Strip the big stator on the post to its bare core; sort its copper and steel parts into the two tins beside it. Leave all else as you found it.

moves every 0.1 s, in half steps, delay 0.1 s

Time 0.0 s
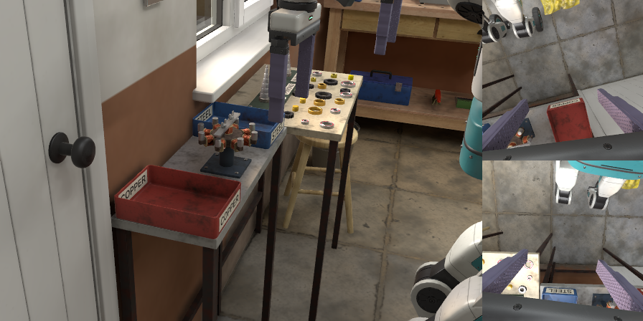C527 R591587577500600500459500409128e639532633 L525590477500600500460500408128e579527425

hold
B504500502
B514500508
B527500516
B539501523
B549501528
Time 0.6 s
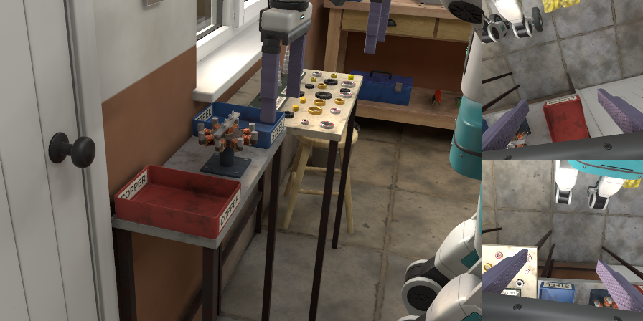C527 R582586578499600500463500407128e631532635 L519590475500600500463500407128e576527425

L499502498 B556502532
B560502534
R498500499 B561502535
R499500498 B559502534
B553502531
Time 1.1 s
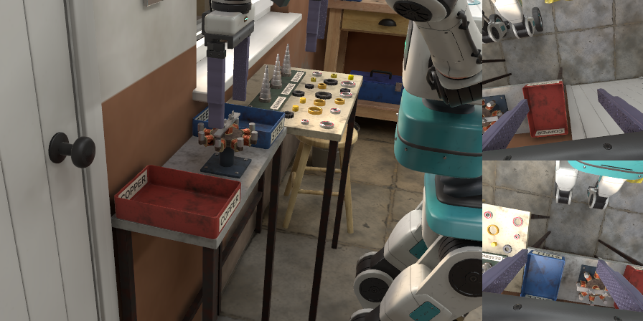C527 R544587578500600500475500403128e587532641 L495590468500600500475500403128e559527425

B544501526
L502498500 B534501520
B522500513
L502498502 B509500506
hold
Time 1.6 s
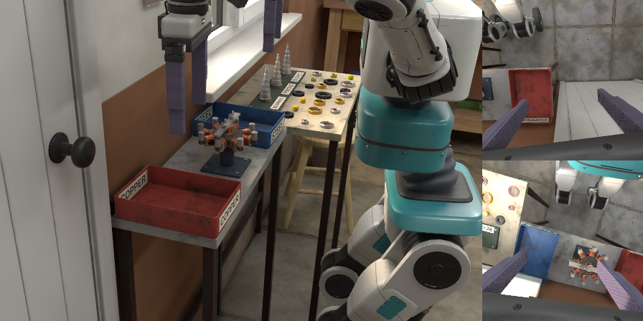C527 R521587576500600500482500402128e555532642 L481591462500600500483500402128e546527425

R504498501
hold
hold
hold
hold
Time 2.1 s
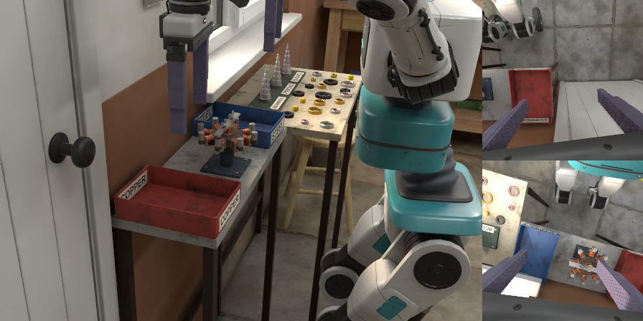C527 R522587576500600500482500402128e555532642 L482590463500600500483500402128e547527425

hold
L500500498
L501500494
L504498485500498502500
L507498477500496502500
L510498470502494502500e522502485
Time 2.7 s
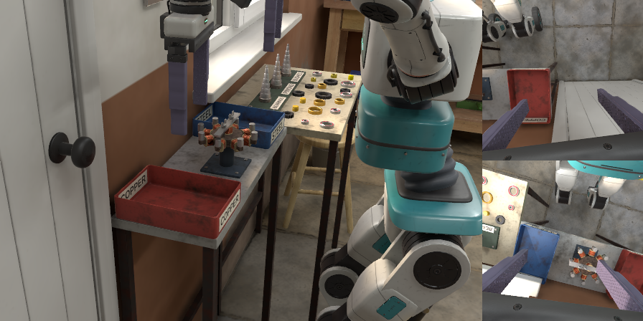C527 R521587576500600500482500402128e555532642 L482590460499600500484500401128e547527423

L511500464502492502500e530502482
L515502460502492502500e531508478
L518504457503494504500e534516471
L522508455505494503500e538520469
L524512456506492501500e538524469
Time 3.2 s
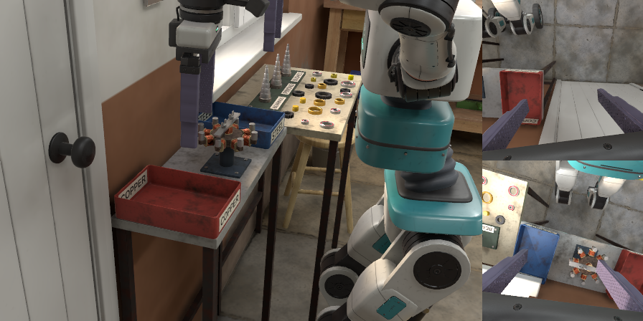C527 R521586576500600500482500402128e555532642 L486591450496600503490503401128e556530417

L527518462506494501500e538530469
L528524468508496501500e538538469
L527530474510498501500e534544469
L526534484512500500500e530548472
L524538497512502500500e524556472
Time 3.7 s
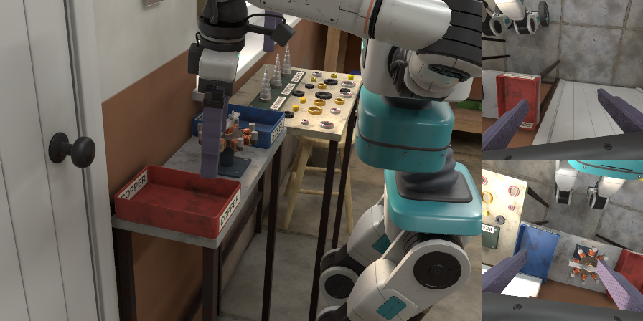C527 R522586576500600500482500402128e555532642 L494597441494599512494512401128e566540408

L521542509512506500500e515556478
L517544522514510500500e507560481
L513542537514514500500e500564484
L509540547514518502500e490564489
L508536559512522502500e479564495
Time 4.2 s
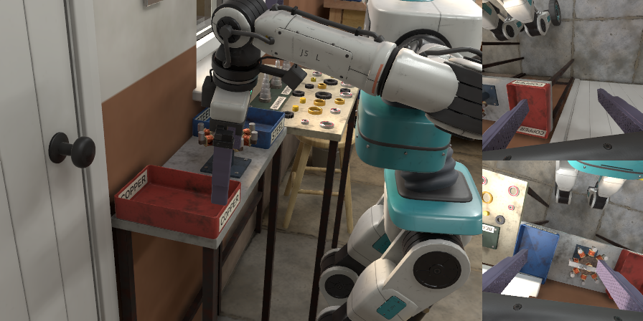C527 R522586576500600500482500402128e555532642 L498609446495596526485525404128e570557402

L505530568511524505500e471560498
L504526574509526505500e464556505
L503518578509528507500e457550508
L503512582507530507500e451542513
Re502500500 L503508580503532508500e450526517
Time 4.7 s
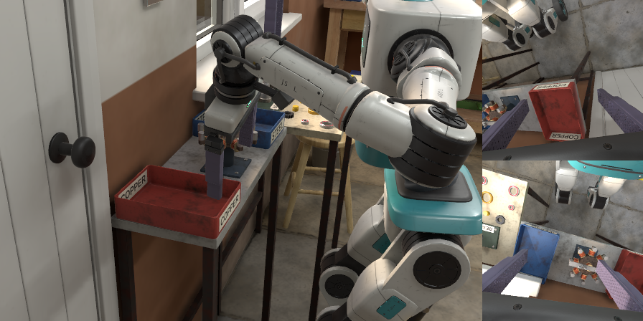C527 R522586576500600500482500402128e555532642 L500616466498593536460532414128e562573402

L505502578501534510500e448516519
L508498574500532512500e450510521
L511496567497530510500e451504523
L510494559495530511500e451498525
L509494553493528511500e457492522
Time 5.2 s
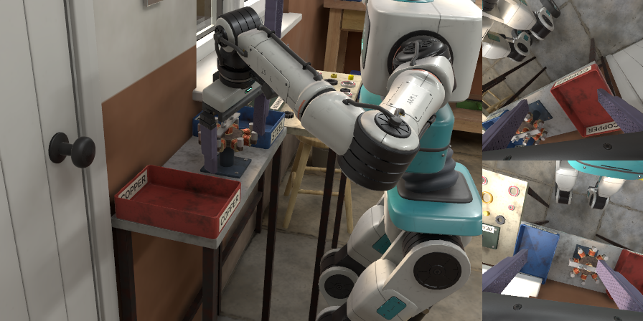C527 R522586576500600500482500402128e555532642 L502616487500594534433526430128e547578408

L511494547493526511500e459490524
L509494539493524511500e467484521
L509496533493520511500e472484518
L508496527495516509500e476484517
L507496521495514507500e478488517
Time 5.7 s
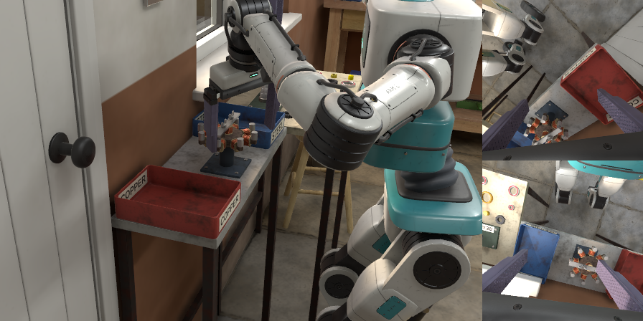C527 R522587576500600500482500402128e555531642 L504615498497596528417513446128e536574414

L506496515495512507500e484488512
L505498509497508505500e489490508
L503500506498506502500e495494505
hold
L500500502
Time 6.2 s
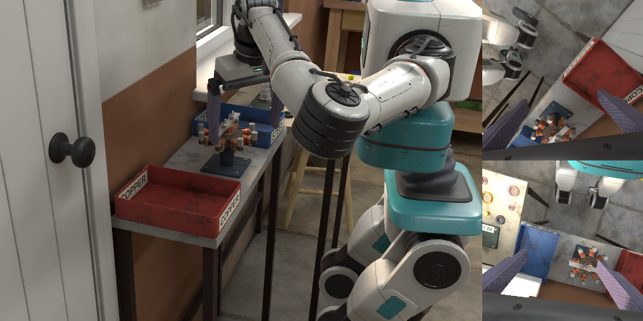C527 R521586576500600500482500402128e555532642 L505614501495597524412508453128e532572417

hold
hold
R489510491500532500500
R475520483500566500500
R469524478500582500500
R469524478500586500500e490484471
